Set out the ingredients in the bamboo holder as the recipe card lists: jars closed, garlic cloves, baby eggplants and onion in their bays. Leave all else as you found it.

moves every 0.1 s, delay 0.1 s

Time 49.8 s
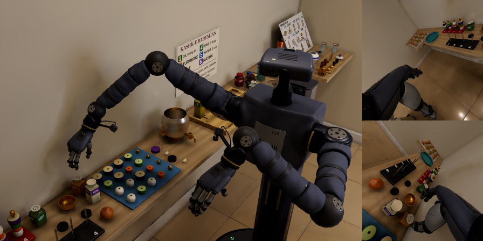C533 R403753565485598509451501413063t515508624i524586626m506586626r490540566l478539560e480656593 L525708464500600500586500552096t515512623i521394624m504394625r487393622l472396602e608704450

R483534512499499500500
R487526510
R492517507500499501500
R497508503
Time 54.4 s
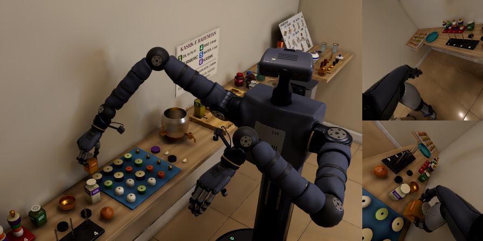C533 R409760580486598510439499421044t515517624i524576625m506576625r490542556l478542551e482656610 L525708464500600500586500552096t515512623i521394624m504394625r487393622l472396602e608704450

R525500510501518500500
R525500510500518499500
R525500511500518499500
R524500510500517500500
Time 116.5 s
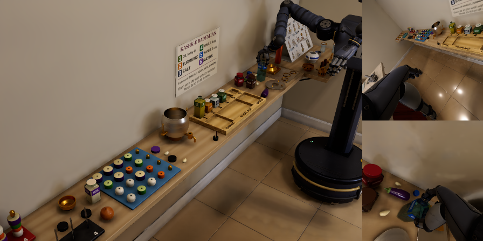C533 R642769853507600505440500580044t515517624i524576625m506576625r490540562l479540555e680686898 L702708700500600500586500551096t515512623i521394624m504394625r487393622l472396602e785704686

Rr500500497l500500498
hold
R500494499e503503503
R499484499t503531492r500501498l500501498
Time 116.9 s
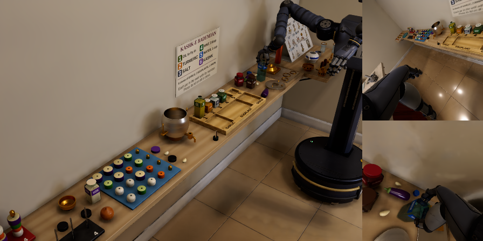C533 R642769853507600505440500580044t515517624i524576625m507576625r491540559l479540553e680686898 L702708700500600500586500551096t515512623i521394624m504394625r487393622l472396602e785704686

R494474494
R488465486500499500500
R481462479500495500500r499501499l500501499
R477462475500489500500
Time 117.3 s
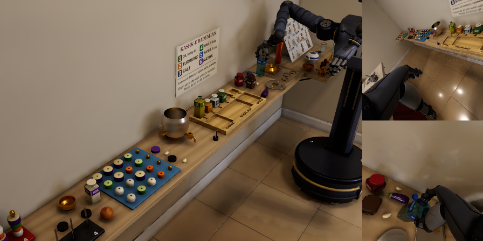C533 R638757848506600505439500579044t515517624i524576625m507576625r491541557l479541551e680687898 L702708700500600500586500551096t515512623i521394624m504394625r487393622l472396602e785704686

R474464472500484500500
R472467470500483500500t504532492i498484497r500502499e480513487
R470477467500484500500e475517482
R467489464500486501500
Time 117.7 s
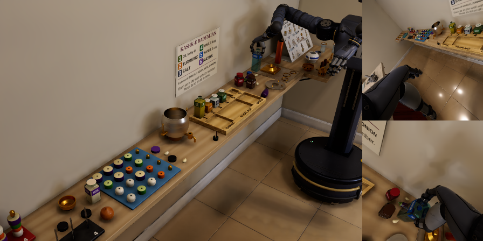C533 R626742836506600506422501563044t515517624i524576625m507576625r490542556l478542551e673692893 L702708700500600500586500551096t515512623i521394624m504394625r487393622l472396602e785704686

R464497462500490501500
R464500461
R465504462500501501500
R466511463500503501500
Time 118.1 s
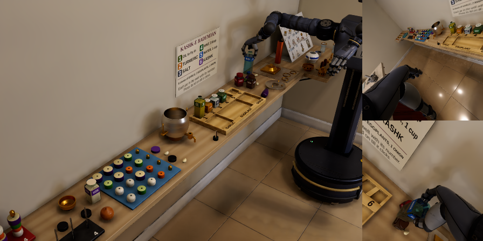C533 R610741819505600507416501554044t516517625i524576625m507576625r490543556l478542551e659700880 L701708700500600500586500551096t515512623i521394624m504394625r487393622l472396602e785704686

R466516464500503501500
R466518464500503501500
R467519464500503501500
R467519465500503501500
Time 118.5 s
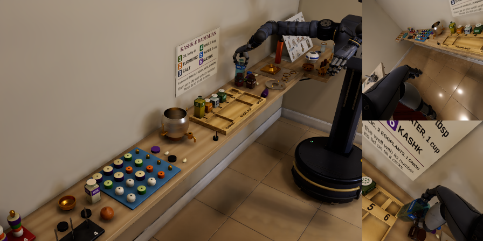C533 R595749802506600507418501557044t516517625i524576625m507576625r490543556l478542551e649709860 L701708700500600500586500551096t515512623i521394624m504394625r487393622l472396602e785704686

R469518467499503501500
R473515471499504502500t501532491
R479512478500503502500
R487507486
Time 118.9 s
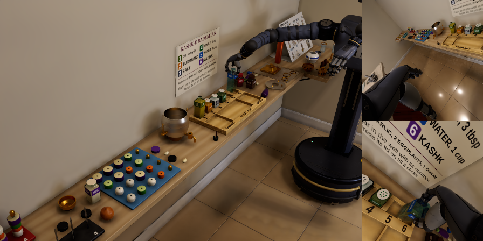C533 R582757788506600506421501561044t516517624i524576625m507576625r490543556l478542551e645715839 L701708700500600500586500551096t515512623i521394624m504394625r487393622l472396602e785704686

R493503494
R496501498
R498500498
R499499498500499500500
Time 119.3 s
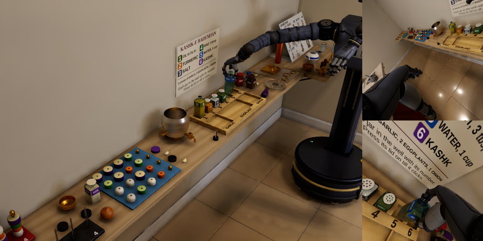C533 R579759785505600506421500561044t515517624i524576625m507576625r490543556l478542551e645716832 L702708700500600500586500551096t515512623i521394624m504394625r487393622l472396602e785704686

hold
hold
R501498500
hold
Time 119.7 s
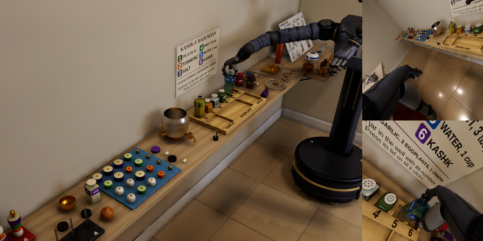C533 R579759785505600507421500561044t515517624i524576625m507576625r490543556l478542551e645716832 L701708700500600500586500551096t515512623i521394624m504394625r487393622l472396602e785704686

hold
R497500497500499501500
R494501495500497502500
hold
R499498499
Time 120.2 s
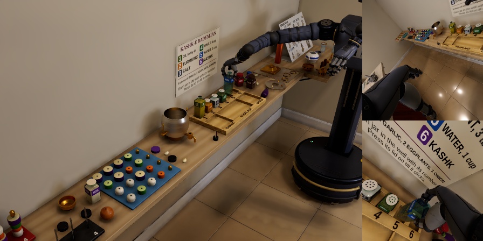C533 R577760784504600507419499559044t515517624i524576625m507576625r490543556l478542551e645716831 L701708700500600500586500551096t515512623i521394624m504394625r487393622l472396602e785704686

hold
R501498500
hold
R501500500
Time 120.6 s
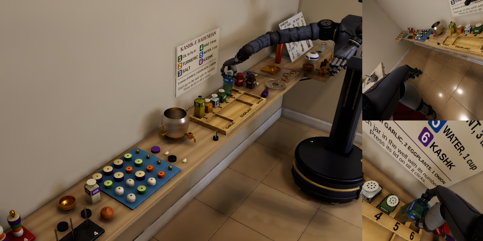C533 R577760783504600507419499559044t515517624i524576625m507576625r490543556l478542551e645716830 L701708700500600500586500551096t515512623i521394624m504394625r487393622l472396602e785704686

R501501500501500499500
R501502500
R501503499
R501504500
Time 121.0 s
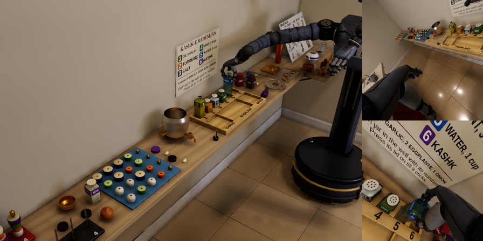C533 R577761783505600508419499559044t515517624i524576625m507576625r490543556l478542551e645716830 L701708700500600500586500551096t515512623i521394624m504394625r487393622l472396602e785704686

R501504500
R501503500
R501503500
R501504501
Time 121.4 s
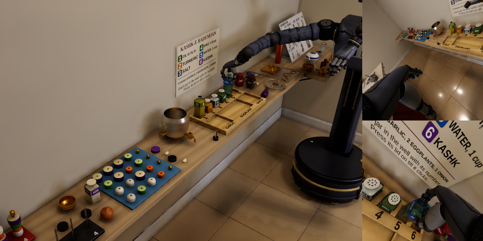C533 R577763783505600508419499559044t515517624i524576625m507576625r490543556l478542551e645717830 L701708700500600500586500551096t515512623i521394624m504394625r487393622l472396602e785704686

R500504500
R500504500
hold
hold
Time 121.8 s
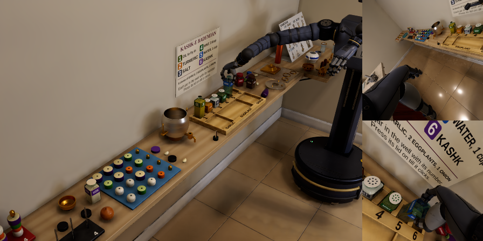C533 R577766783505600507419499559044t515517624i523576625m507576625r490543556l478542551e645718829 L702708700500600500586500551096t515512623i521394624m504394625r487393622l472396602e785704686

hold
R500501500t502525494i499488498m499488497
Rt501508499i500496499m500496499
Rt500499500i500501500m500501500
Rt500498500i500502500m500502500
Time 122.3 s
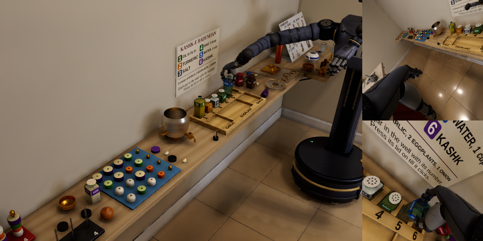C533 R577766784504600507419499559046t515516624i524577625m507577625r490543556l478542551e645718830 L702708700500600500586500551096t515512623i521394624m504394625r487393622l472396602e785704686

Rt500497500i500503500m500503500
Rt500496500i500504500m500504500
Rt500492500i500509500m500508500r500498504l500499504
Rt500495500i500509500m500508500r500499504l500499503
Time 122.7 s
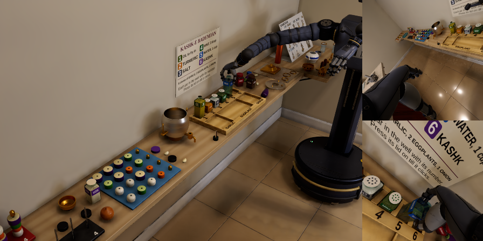C533 R577766783504600508419499559054t515512624i524581625m507581625r490543556l478542551e645718830 L702708700500600500586500551096t515512623i521394624m504394625r487393622l472396602e785704686

Ri500503500m500503500r500498507l501498505
Ri500498500l500500503
R500498500r500500504l500500503
R500492500t500501500m500499500r500500502l500500503
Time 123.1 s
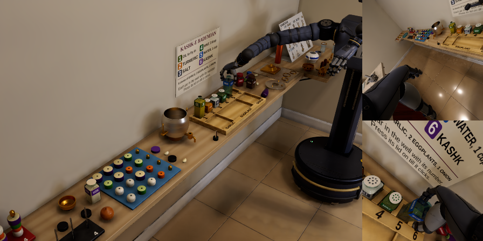C533 R577766783504600508419499559063t515508624i524586625m507586625r490540563l478540556e645718829 L702708700500600500586500551096t515512623i521394624m504394625r487393622l472396602e785704686

R501483500r500500502l500500502
R503474501500501500500
R505469500500502500500t500499500i500501500m500501500r500500501l500499501
R509472499499506500500r500500501e498486500
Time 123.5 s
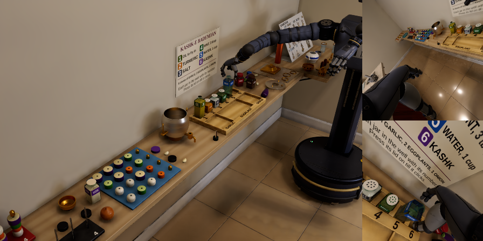C533 R578757783504600507420499560061t515509624i524585625m507585625r490540565l478540558e645715830 L702708700500600500586500551096t515512623i521394624m504394625r487393622l472396602e785704686

R512479499499509500500e498486499
R512486499500508499500i500501500l501500500e499490498
R510491499500506499500e499492498
hold
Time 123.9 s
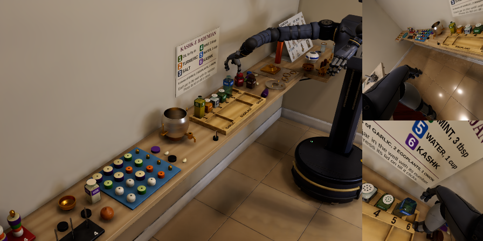C533 R583749783506600506427500568063t515508624i524586625m507586625r490540566l479539559e644710830 L702708700500600500586500551096t515512623i521394624m504394625r487393622l472396602e785704686

R501499500500501500500
hold
hold
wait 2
B502500500
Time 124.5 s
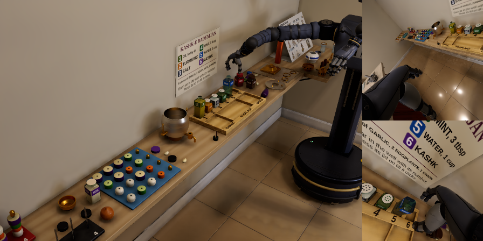C533 R584749783506600506428500569063t515508624i524586625m507586625r490540566l479539559e644709830 L702708700500600500586500551096t515512623i521394624m504394625r487393622l472396602e785704686

B506500500
B510500500
B515500500
B519500500
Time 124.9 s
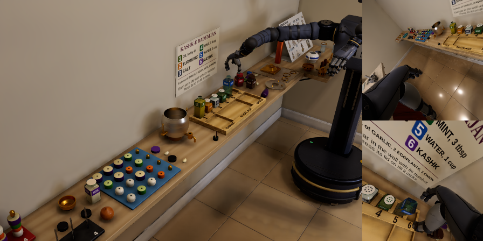C533 R582748781506600506428500569063t515508624i524586625m507586625r490540566l479539559e642709828 L700708698500600500586500551096t515512623i521394624m504394625r487393622l472396602e783704684

B523500501
R500500500 B527500501
B531500501
B534500500
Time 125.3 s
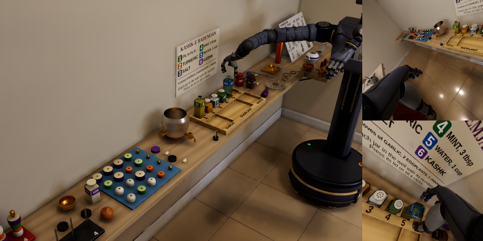C533 R575748772506600506428500569063t515508624i524586625m507586625r490540566l479539559e636709820 L693708689500600500586500551096t515512623i521394624m504394625r487393622l472396602e777704676

B538500500
B542500500
B545500501
B548500501
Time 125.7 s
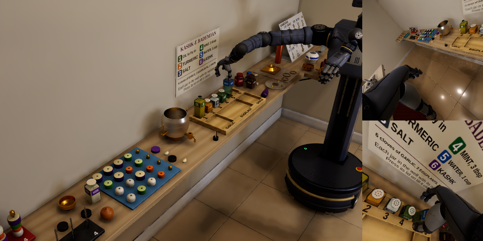C533 R565748758506600506428500569063t515508624i524586625m507586625r490540566l479539559e626709807 L683708675500600500586500551096t515512623i521394624m504394625r487393622l472396602e767704663

B551500500
B554500500
B557500500
B560500500
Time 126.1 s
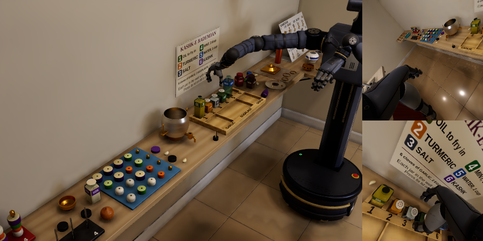C533 R551748739506600506428500569063t515508624i524586625m507586625r490540566l479539559e613709788 L669708657500600500586500552096t515512623i521394624m504394625r487393622l472396602e753704645

B563500500
B565500501
B566500501
B567500500
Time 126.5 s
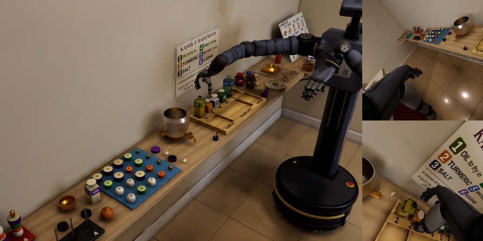C533 R533749716506600506428500569063t515508624i524586625m507586625r490540566l479539559e596709766 L652708634500600500586500552096t515512623i521394624m504394625r487393622l472396602e737704623

B569500500
B571500500
B572500501
B573500501
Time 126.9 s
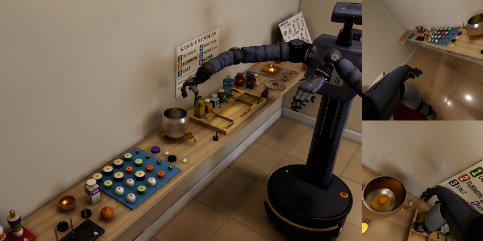C533 R515748692506600506428500569063t515508624i524586625m507586625r490540566l479539559e577709742 L633708609500600500586500552096t515512623i521394624m504394625r487393622l472396602e718704599

B573500500
B573500500
B573500500
B573500500
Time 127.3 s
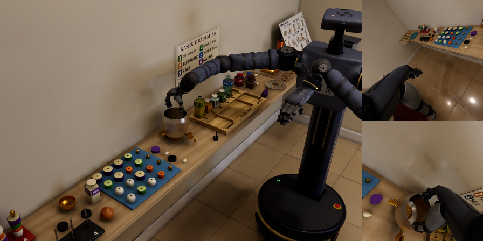C533 R495749665506600506428500569063t515508624i524586625m507586625r490540566l479539559e557709716 L613708583500600500586500552096t515512623i521394624m504394625r487393622l472396602e699704573

B573500500
B572500501
B571500501
B570500501
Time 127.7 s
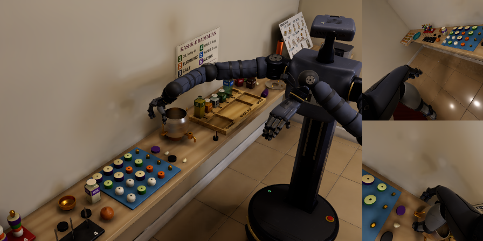C533 R475749639506600506428500569063t515508624i524586625m507586625r490540566l479539559e538709690 L594708557500600500586500552096t515512623i521394624m504394625r487393622l472396602e679704547

B568500500
B567500500
B565500500
B563500500
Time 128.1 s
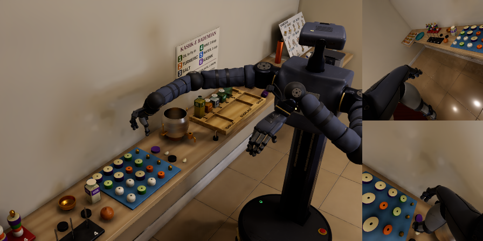C533 R457749615506600506428500569063t515508624i524586625m507586625r490540566l479539559e519709665 L575708533500600500585500552096t515512623i521394624m504394625r487393622l472396602e661704522

B560500500
B558500501
B555500501
B553500500
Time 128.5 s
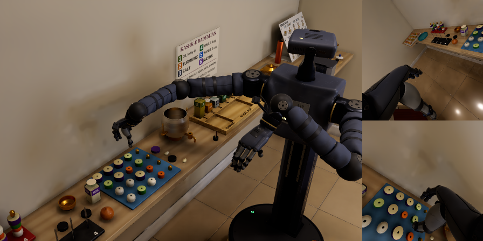C533 R441749593506600506428500569063t515508624i524586625m507586625r490540566l479539559e503709643 L560708512500600500585500552096t515512623i521394624m504394625r487393622l472396602e645704501

B550500500
B546500500
B542500500
B539500500
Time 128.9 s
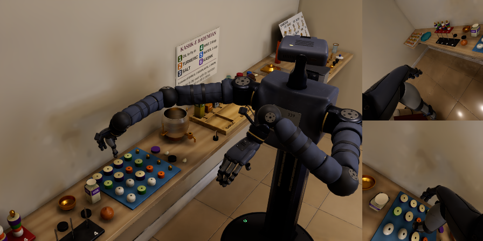C533 R428749576506600506428500569063t515508624i524586625m507586625r490540566l479539559e489709625 L546709494500600500585500552096t515512623i521394624m504394625r487393622l472396602e631704483

B536500500
B532500500
B528500500
B524500500
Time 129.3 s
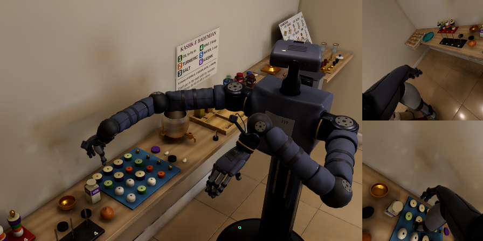C533 R419749564506600506428500569063t515508624i524586625m507586625r490540566l479539559e480709612 L537709482500600500585500552096t515512623i521394624m504394625r487393622l472396602e621704470

B520500500
B516500500
B512500500
B508500500
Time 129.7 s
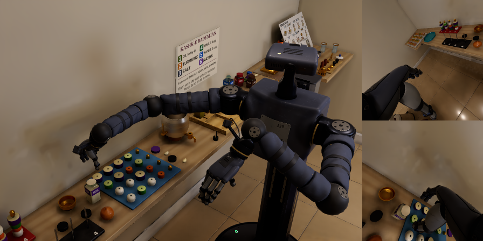C533 R414749557506600506427500569063t515508624i524586625m507586625r490540566l479539559e474709605 L532708475500600500585500552096t515512623i521394624m504394625r487393622l472396602e616704462

hold
hold
hold
hold
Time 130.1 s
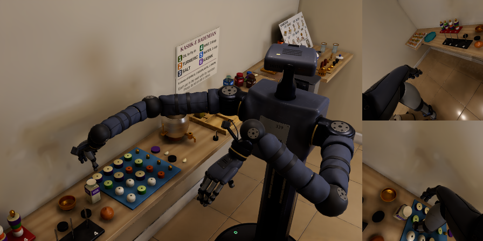C533 R413749556506600506427500569063t515508624i524586625m507586625r490540566l479539559e473709603 L532708474500600500585500552096t515512623i521394624m504394625r487393622l472396602e615704461

hold
hold
hold
hold
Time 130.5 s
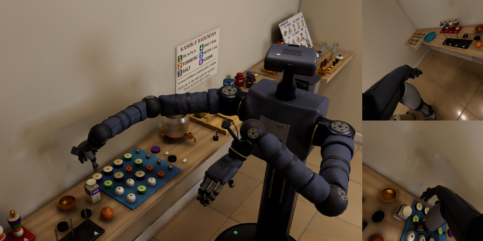C533 R413749556506600506427500569063t515508624i524586625m507586625r490540566l479539559e473709603 L532708474500600500585500552096t515512623i521394624m504394625r487393622l472396602e615704461

R500510501
R498521502
R497528503500501500500
R497529504
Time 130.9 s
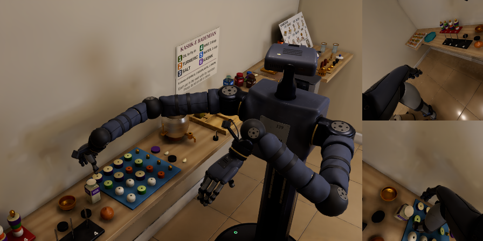C533 R412755557506600506428500569063t515508624i524586625m507586625r490540566l479539559e473711604 L532708474500600500585500552096t515512623i521394624m504394625r487393622l472396602e615704461

R498524503
R499515502
R500507500500500500500
R500504500
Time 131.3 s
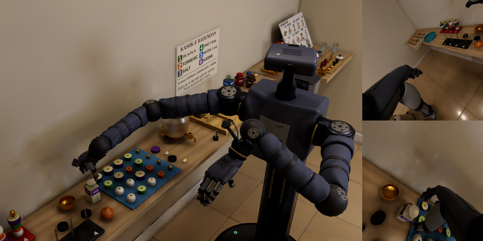C533 R412764558506600506428500569063t515508624i524586625m507586625r490540566l479539559e474714604 L532708474500600500585500552096t515512623i521394624m504394625r487393622l472396602e615704461

hold
hold
R500500500
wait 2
R500510501501500500500
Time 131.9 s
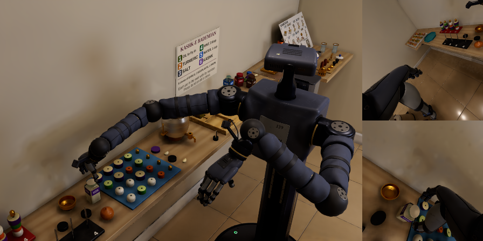C533 R411765558506600506428500570063t515508624i524586625m507586625r490540566l479539559e474715604 L532708474500600500585500552096t515512623i521394624m504394625r487393622l472396602e615704461

R500521501
R500527500
R500529500
R500523501
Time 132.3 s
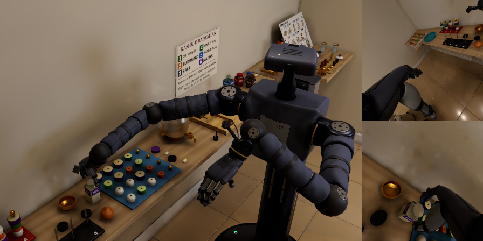C533 R411772558506600507428500570063t515508624i524586625m507586625r490540566l479539559e474718603 L532708474500600500585500552096t515512623i521394624m504394625r487393622l472396602e615704461

R501514500
R501506500
hold
R500500500
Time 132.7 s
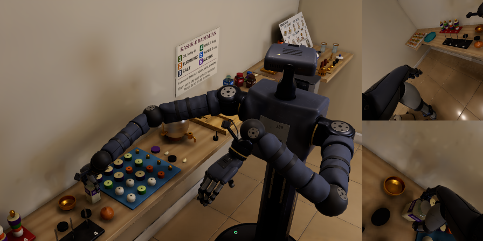C533 R412780558506600507428500570063t515508624i524586625m507586625r490540566l479539559e475720602 L532708474500600500585500552096t515512623i521394624m504394625r487393622l472396602e615704461

Rt500504500i500496500m500496500
Rt500505500i500495500m500495500
Ri500495500m500495500
Rt500504500i500495500m500495500
Rt500504500i500495500m500495500
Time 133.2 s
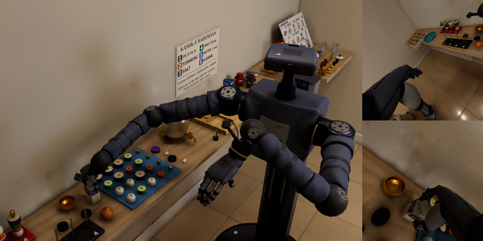C533 R411780558506600507428500570055t515512624i524582625m507582625r490540566l479539559e475720602 L532708474500600500585500552096t515512623i521394624m504394625r487393622l472396602e615704461

Rt500504500i500495500m500495500
Rt500504500i500501500m499500500
Rt500501500i500499500m500499500
Rt501512498i499494499m500494498r500500499l500500499
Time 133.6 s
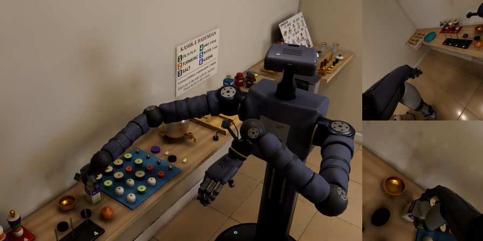C533 R411780558506600507428500570048t515515625i524578626m506578626r490540566l479539559e475720602 L532708474500600500585500552096t515512623i521394624m504394625r487393622l472396602e615704461

Rt502523495i499487498m500487496r500500497l500500497
Rt503531492i499483497m499484495
Rr500500497
Rt502531492i498483497m499483496r500500497l501501498
Rl501501498
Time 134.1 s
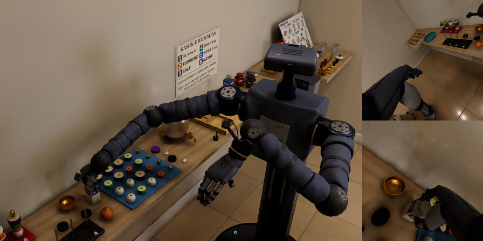C533 R411780558506600507428500570044t515518624i524577625m506577625r490540563l479539556e475720602 L532708474500600500585500552096t515512623i521394624m504394625r487393622l472396602e615704461

Rr500500497l501501498
R500498500m500484495r500500497l500500498
R501490501
R501479503500499500500t502532491i499484497r500501497l500500498
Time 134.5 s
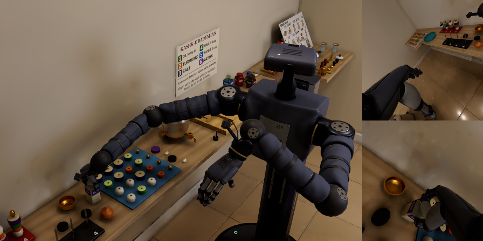C533 R411779558506600507428500570044t515517624i523576625m506576625r490540559l479540553e475720602 L532708474500600500585500552096t515512623i521394624m504394625r487393622l472396602e615704461

R502466506500498500500
R504457509500498500500
R505452511500497500500r499501499l500501499
R505450512500497500500
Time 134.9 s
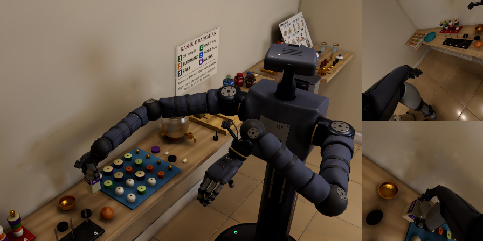C533 R412764561506600507426500567044t515517624i523576625m506576625r491541557l479540552e474715607 L532708474500600500585500552096t515512623i521394624m504394625r487393622l472396602e615704461

R505450512500497500500
R505451511500496500500r500502499
R505454510500497499500
R504459510500497499500
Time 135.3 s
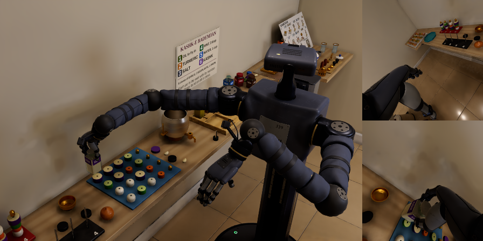C533 R414743566505600507423500563044t515517624i523576625m506576625r490543556l478541551e473707615 L532708474500600500585500552096t515512623i521394624m504394625r487393622l472396602e615704461

R503468508
R502478505500499500500
R501488502
hold
